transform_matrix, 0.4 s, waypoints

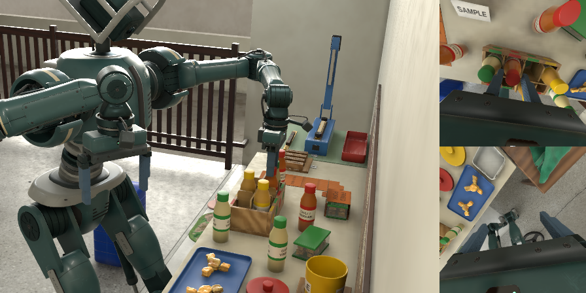R 359 -311 259, -1 -1 -100, -35 -94 1, 110. L 422 245 139, 0 -1 -100, 27 -96 1, 38. Base. Camera 1011 -1000 703, -49 80 -35, 84 54 5
right matrix: 0.937 -0.348 -0.006 0.359 -0.348 -0.937 -0.008 -0.311 -0.003 0.009 -1.000 0.259; gripper: 0.110
left matrix: 0.964 0.265 0.005 0.422 0.265 -0.964 -0.011 0.245 0.002 0.012 -1.000 0.139; gripper: 0.038
base: 0.000 0.000 0.000

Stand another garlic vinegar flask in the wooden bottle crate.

right matrix: 0.941 -0.338 -0.010 0.359 -0.338 -0.941 -0.006 -0.311 -0.008 0.009 -1.000 0.259
left matrix: 0.963 0.270 -0.005 0.422 0.270 -0.963 0.000 0.243 -0.004 -0.001 -1.000 0.161; gripper: 0.048
